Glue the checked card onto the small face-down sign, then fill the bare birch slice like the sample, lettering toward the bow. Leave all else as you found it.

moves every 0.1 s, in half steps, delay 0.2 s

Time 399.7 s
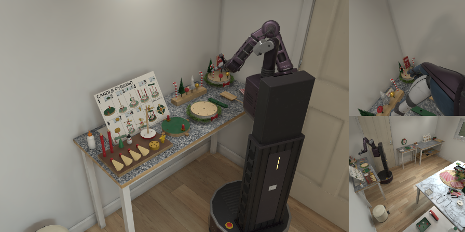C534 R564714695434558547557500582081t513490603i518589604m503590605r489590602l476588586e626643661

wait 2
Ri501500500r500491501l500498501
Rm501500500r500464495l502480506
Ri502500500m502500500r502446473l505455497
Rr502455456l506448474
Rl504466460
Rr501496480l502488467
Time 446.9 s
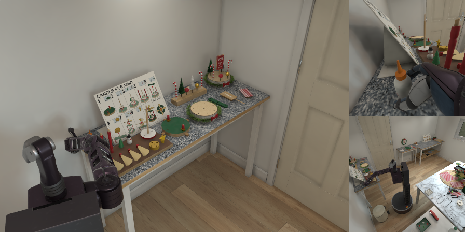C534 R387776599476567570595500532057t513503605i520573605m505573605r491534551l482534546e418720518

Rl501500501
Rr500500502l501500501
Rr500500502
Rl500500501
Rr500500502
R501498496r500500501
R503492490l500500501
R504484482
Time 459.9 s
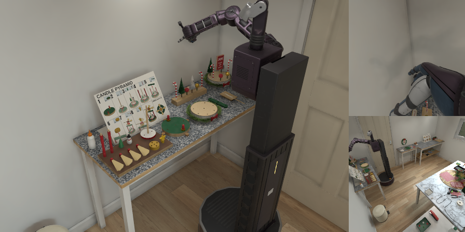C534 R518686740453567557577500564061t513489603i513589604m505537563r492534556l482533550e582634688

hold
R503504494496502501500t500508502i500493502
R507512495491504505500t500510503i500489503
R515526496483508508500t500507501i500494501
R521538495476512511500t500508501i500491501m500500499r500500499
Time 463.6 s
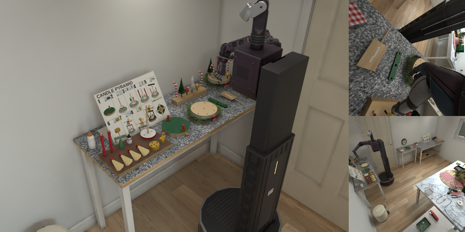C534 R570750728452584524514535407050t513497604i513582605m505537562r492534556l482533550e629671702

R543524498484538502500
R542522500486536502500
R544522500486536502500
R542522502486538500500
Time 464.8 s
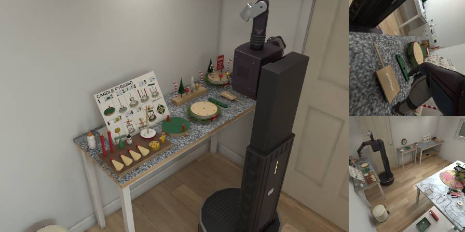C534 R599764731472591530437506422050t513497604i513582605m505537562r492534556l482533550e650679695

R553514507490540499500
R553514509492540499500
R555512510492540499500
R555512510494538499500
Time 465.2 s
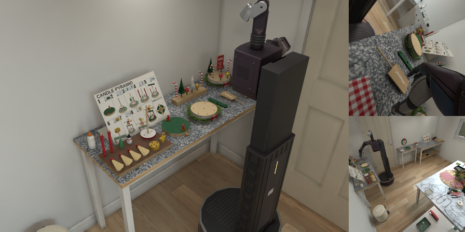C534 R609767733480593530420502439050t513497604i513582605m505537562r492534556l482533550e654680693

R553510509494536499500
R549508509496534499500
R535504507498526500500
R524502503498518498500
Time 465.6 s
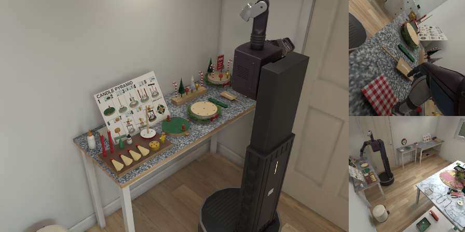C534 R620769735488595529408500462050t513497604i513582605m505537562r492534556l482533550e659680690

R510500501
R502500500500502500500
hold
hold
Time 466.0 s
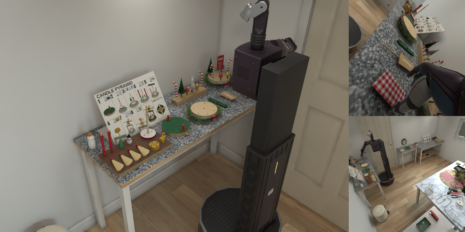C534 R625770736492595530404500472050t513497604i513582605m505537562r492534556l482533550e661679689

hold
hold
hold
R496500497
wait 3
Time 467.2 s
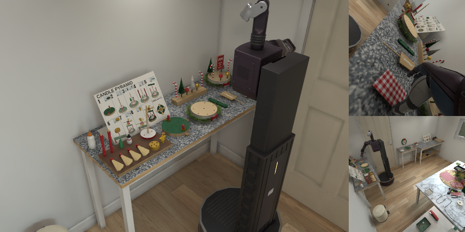C534 R624773737491595530404500473050t513497604i513582605m505537562r492534556l482533550e660681689

R497536504
R498526502
R498518500
R498508500
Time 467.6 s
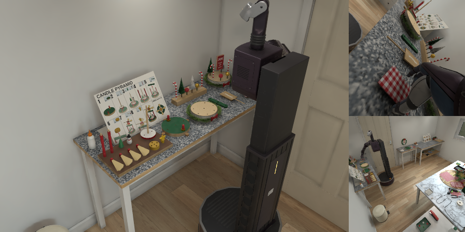C534 R623781738491595529404500473050t513497604i513582605m505537562r492534556l482533550e653690689

hold
hold
Rt500506500i500494500
hold
Rt500506500
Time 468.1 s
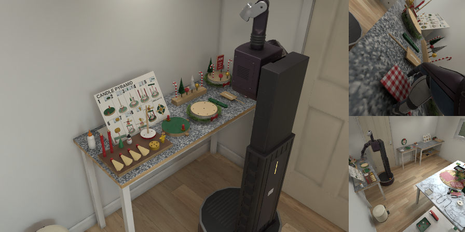C534 R623782738491595530404500473048t513498604i513580605m505537562r492534556l482533550e652691689

Rt500505500i500495500
Rt500506500i500494500
hold
Rt500501500i500498500
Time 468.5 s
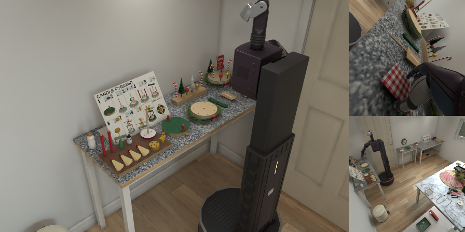C534 R623782738491595530404500473037t513505604i513573605m505537562r492534556l482533550e652691689

Rt500505500i500494500m500500499r500500499l500500499
Rt500509500i500490500m500500497r500500497l501500498
hold
Rt500511500i500490500m500500497l501500498
Rm500500497r500500498l501500498
Rr500500498
Rm500500497r500500498l500500498
R498494498
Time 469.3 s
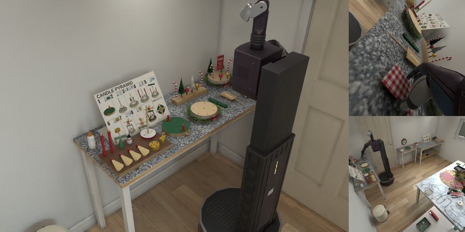C534 R623782738491595530404500473036t512506605i512572605m505537558r492534552l483533547e652691689

R498488498m500500498r500500498l500500498
R496474497m500500498r500500498
R493458495500496500500
R481446491500490500500
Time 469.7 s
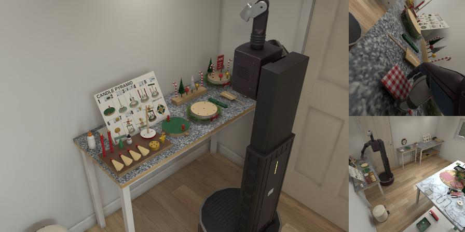C534 R623780738491595530404500473036t512506605i512572605m505537555r492533550l482533545e654689689

R463444487500484500500m500501498r500501499l500501499
R442454480500476500500e498462514
R425466475500472500500
R415484472500470500500
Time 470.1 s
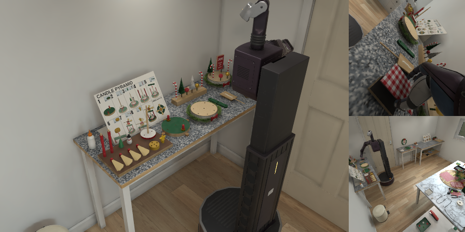C534 R618771736489595529406500465036t512506605i512572605m505537553r492534549l482533544e658682690

R411500470500468500500i501490500r499501499l500501499
R417514470500468500500
R427526476500470500500
R444530482500476500500
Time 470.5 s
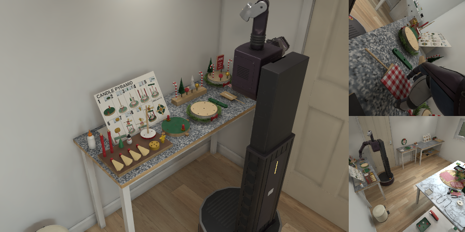C534 R601769731483595526416500446037t512506605i512572605m505538553r492535548l482534543e652679693

R465528487500484500500r500501499l500501500
R483518490500492500500
R493508493
hold
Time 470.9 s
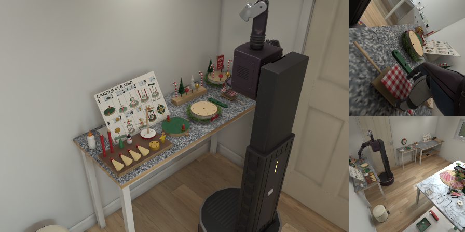C534 R591775728480595523425500434037t512506605i512572606m505538553r491536547l482535543e641686695

hold
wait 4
R502498500
hold
hold
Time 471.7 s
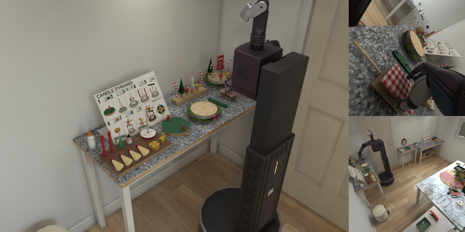C534 R591775728480595523425500434037t512506605i512572606m505538553r491536547l482535543e641686695

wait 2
R500504498
R500508498498498500500
R500510500496498499500
R500510500
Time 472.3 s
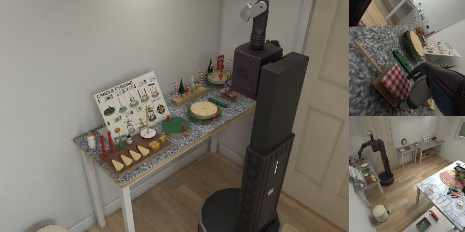C534 R591775728480595523425500434037t512506605i512572606m505538553r491536547l482535543e641686695

R502510500498500500500
R502510498498500500500
R502508500
R500510498
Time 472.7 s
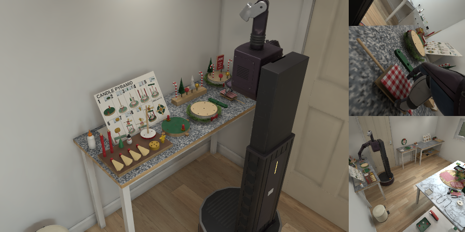C534 R592778728479596521426499433037t512506605i512572606m505538553r491536547l482535543e638690695

R498510498
R498510498
R498508498
R500508498
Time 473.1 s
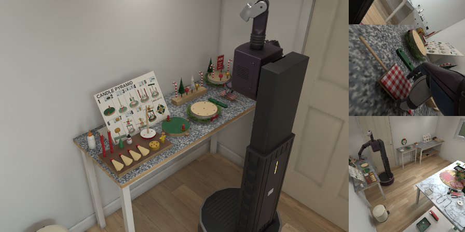C534 R592780728480596520426498433037t512506605i512572606m505538553r491536547l482535543e636691694

R500510498
R500498498
hold
hold
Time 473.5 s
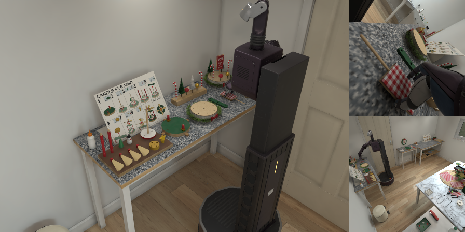C534 R592781728479596520426498433036t512506604i512572605m505538553r491536547l482535543e635693694

hold
hold
R498498498
Rt501505500i501494500
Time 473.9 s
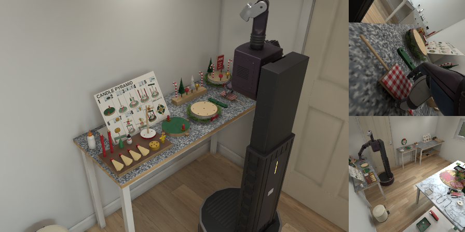C534 R592781728480596520426498433036t512506605i512572606m505538553r491536547l482535543e636692694

Rt500501500i500499500
Rt500498500i500502500
Rt500496500i500504500
Rt500494500i500506500m500499502r500500501l500500501
Ri500506500m500500505r500499503l500498502
Ri500503500m500500506l501498505
Ri500501500m500500505r500499505l500499503
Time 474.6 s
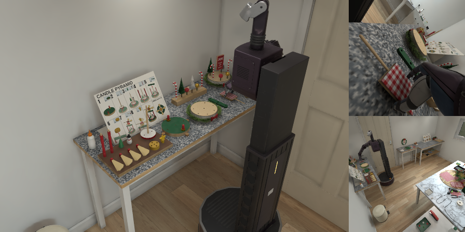C534 R592781728480596520426498433044t512501605i513577606m505537553r491536547l481535543e635692694

Rm500500504
Rm500499504r500500503l500500501
Rl500500501
Rr500500502
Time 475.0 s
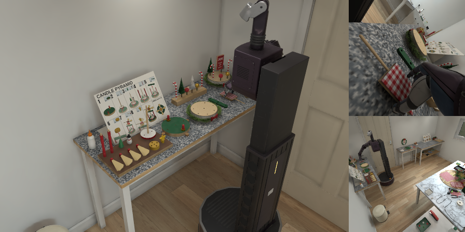C534 R592781728480596520426498433047t512499604i513579606m505537560r491534552l481534547e635692694

Rl500500501
Rl501500501
R501490496r500500501
R501478496r500499501l501500501
R497464495500502500500
R491454493498506500500t500505500i500496500l500499501
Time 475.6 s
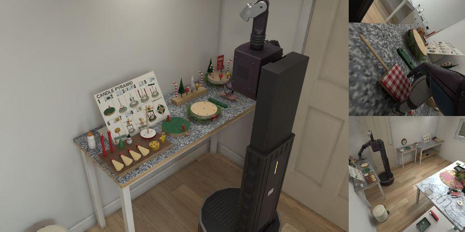C534 R592780728480596520426498433047t512499604i513579606m505536562r492534555l482534549e636692694

R475452491496516501500t500512500i500489500l500499501
R461454489495524503500
R447462487493530505500t500501500i500501500
R439470488491536507500t500505500i500496500m500500499r500501499l500500499
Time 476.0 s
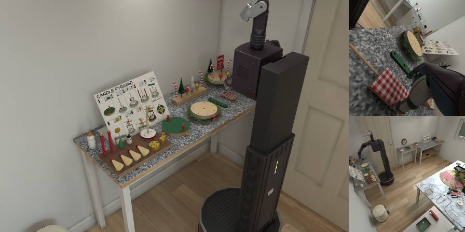C534 R590772728480596520422497437040t512503605i513575606m505536562r492533556l482533550e641685696

R437478487489538509500t500502500m500501500r500501500l501500500
R439482488489538509500t500503500i500498500
R441482486488536511500t501500500i500500499m500500501l500500501
R443482486486536512500t501505499i501495499m500500499r500500499l500500499
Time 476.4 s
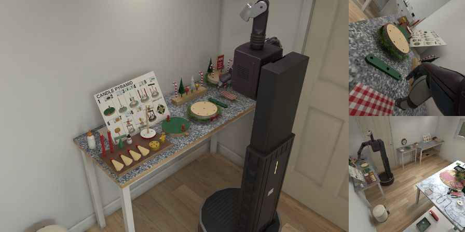C534 R577766725481596519409490460030t512510605i513568606m505537562r492534555l482533550e642681697

R447484487486536512500t500502500i500498500m500499500r500499500l500500501
R450484485486536512500t500504500i500496500l501500500
R450484485486534512500t500499500i500501500m500500501l500500501
R451484487484534514500t500499500i500501500
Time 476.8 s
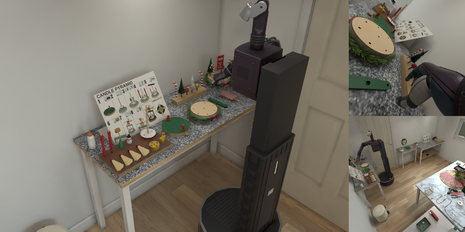C534 R566763723478596515403480485026t513513604i513566605m505537562r492534555l482533550e641681697

R453486488484532516500
R457486488484532516500
R458486486484532516500
R459486488484532516500
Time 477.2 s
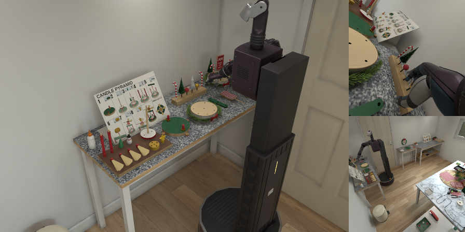C534 R558760721473596511404472508027t513513604i513566605m505537563r492533556l482533550e640684696

R461486489482532516500
R463486489481532518500
R463488489481532518500
R467490489483532518500
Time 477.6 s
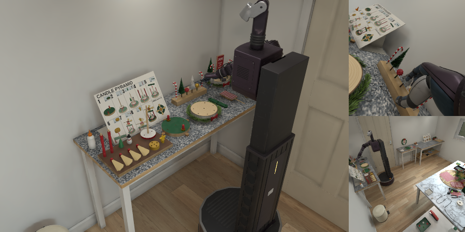C534 R549758719464593506412464532027t513512604i513567605m505537563r492533556l482533550e640690694

R467490491481530518500
R469490492481530518500
R469490492481530520500
R471490490483530520500
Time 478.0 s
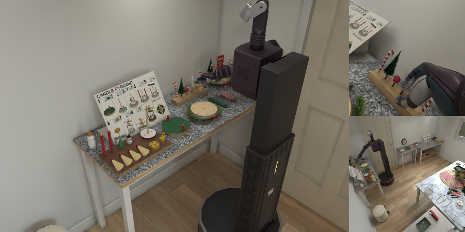C534 R542755717454589503427460555027t513512604i513567605m505537563r492533556l482533550e639699690

R475492492483530520500
R475492492481530518500
R477494493481530520500
R477494493481530520500
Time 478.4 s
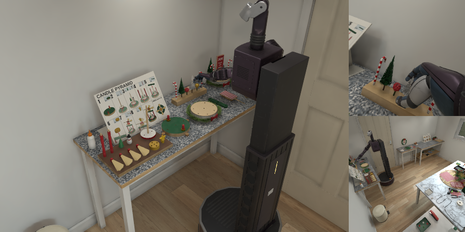C534 R536753716442581503448460575027t513512604i513567605m505537563r492533556l482533550e636710682

R479496493481530520500
R478494495483530520500e475536462
R480496495483530520500e473536460
R482496496483528520500
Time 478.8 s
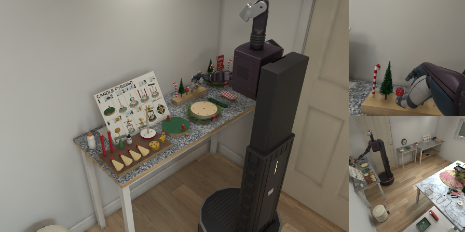C534 R532752715434575505467465588027t513512604i513567605m505537563r492533556l482533550e633717676

R485498494481528520500
R485500494483530522500
R487502494483530522500
R486502496483530520500
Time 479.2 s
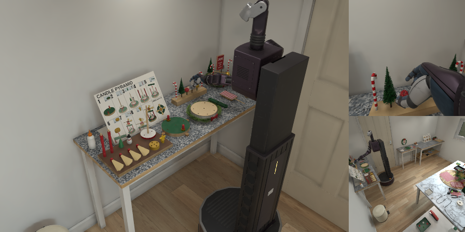C534 R527751715424564511493475597027t513512604i513567605m505537563r492533556l482533550e625726665

R488502496483530520500
R489506494483530520500
R491510495485528520500e464516457
R493508495485526518500e470508472
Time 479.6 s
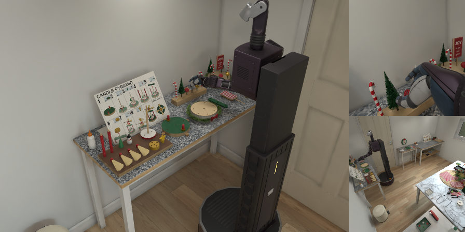C534 R525751715419556519513486598027t513512604i513567605m505537563r492533556l482533550e620730657

R494508497490520513500e480502485
R496504497493514509500e487500494
hold
R498500498
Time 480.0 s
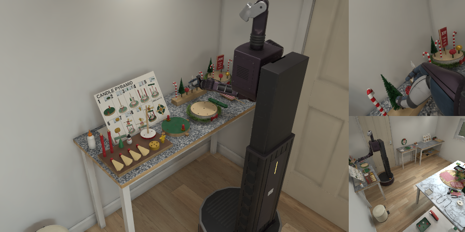C534 R524753714417548529532499595027t513512604i513567605m505537563r492533556l482533550e613732651

hold
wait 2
R490502499500502500500
R482508502
R469514504
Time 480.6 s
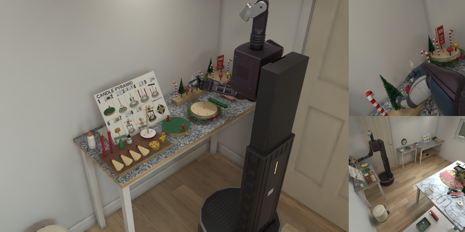C534 R523753714417547530534500594027t513512604i513567605m505537563r492533556l482533550e612732651

R463518507
R460518509
R464518509
R473514506
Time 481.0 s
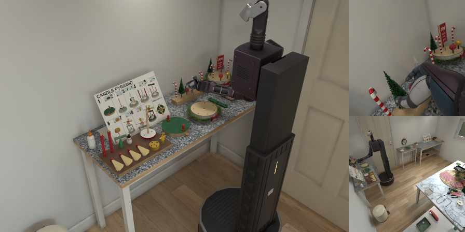C534 R518756715417547531535500594027t513512604i513567605m505537563r492533556l482533550e607731651

R481510503
hold
hold
hold
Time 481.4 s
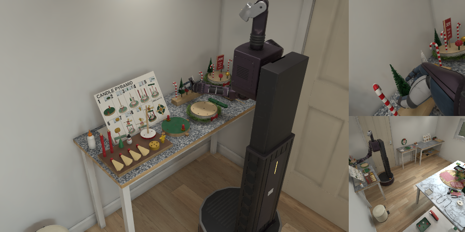C534 R513759717417547531535500594027t513512604i513567605m505537563r492533556l482533550e600729651

Rt500505500i500495500
hold
Rt500505500i500495500
Rt500504500i500495500
Rt500504500i500495500
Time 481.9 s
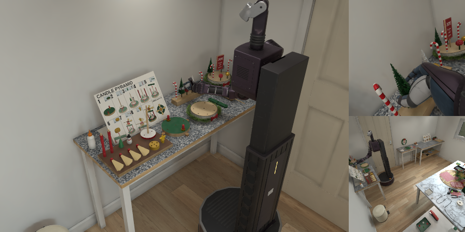C534 R512759717417547531535500594022t513515604i513563605m505537563r492533556l482533550e599729651

Rt500504500i500495500
Rt500504500i500495500
Rt500501500i500498500
Rt500505499i500494499m500500498r500501498l500500498
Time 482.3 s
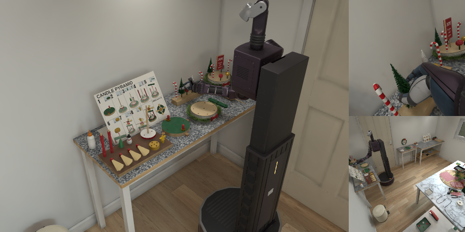C534 R513759717417547531535500594015t513520605i513558606m505537563r492533556l482533550e599729651

Rt500506498i500493498m500500497r500500497l501500498
Rt500508498i501491498
Rm500500497r500500498l501500498
Rt501508499r500500498
Rm500500497r500500498l500500498
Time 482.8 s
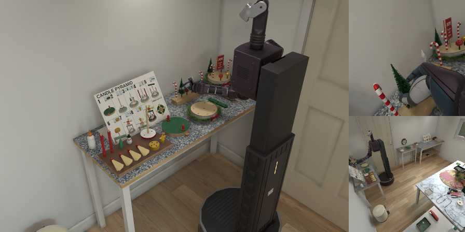C534 R513759717417547531535500594014t513520604i513557605m505537560r492533553l483533548e599729651

Rt501509498r500500498l500500498
R498498498m500500497r500500498
R498490498i501492498l500501498
R498480498i501491498m500500498r500501498
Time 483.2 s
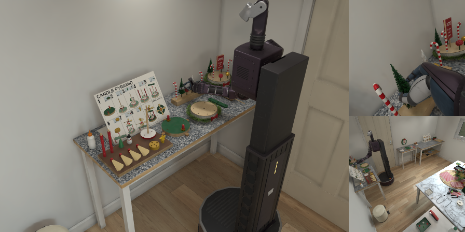C534 R513759717417547531535500594014t513521604i513557606m505537556r492533551l482533546e599729651

R500462498m500501498e513500512
R503448496500498500500
R508436487500492500500r500501499l500501499e535502521
R516434472500484500500t501510498i501490497e551502523
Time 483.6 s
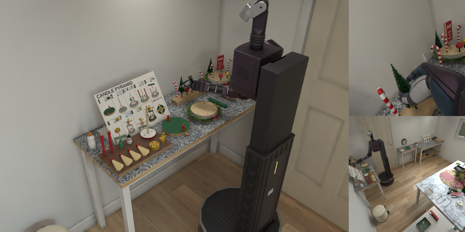C534 R512754717417547531535500594014t513521604i513557606m505537554r492534549l482534545e600729652

R529442450500476500500m500500499l500501499e570504522
R538454432500470502500r499501499e585504516
R544470417498466502500e593502511
R548484414498464502500e594498509
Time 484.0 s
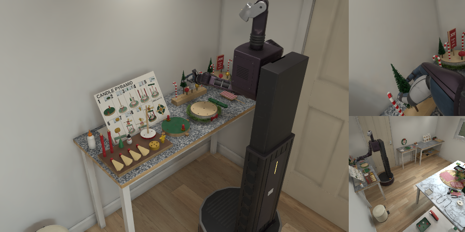C534 R516742710414547520523500597014t513521604i513556605m505538553r492535548l482535544e610729656

R549496408498464500500e596492505
R548506412500464500500e590488504
R543518419500466500500e580484503
R538528431498468500500
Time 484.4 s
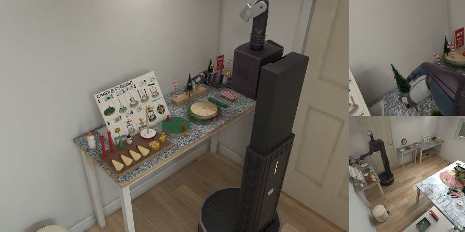C534 R527739690412547497497501600014t513521604i513556605m505538553r491536547l482535543e632729658

R525528451498476502500
R514526470498484500500
R506514487500492500500
R501506496
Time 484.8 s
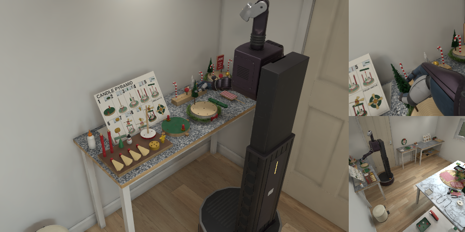C534 R533745679414547481480503598014t513521604i513556605m505538553r491536547l482535543e642726657

hold
hold
hold
hold
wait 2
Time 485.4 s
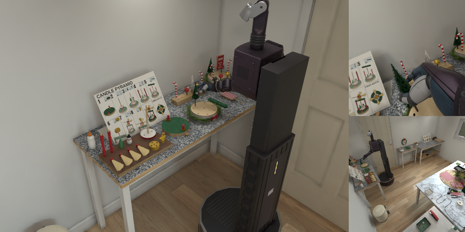C534 R533745679414547480479502598014t513521604i513556605m505538553r491536547l482535543e643726657

hold
R498500500
R496500499
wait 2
Rt500510498l500500499
hold
R499502496
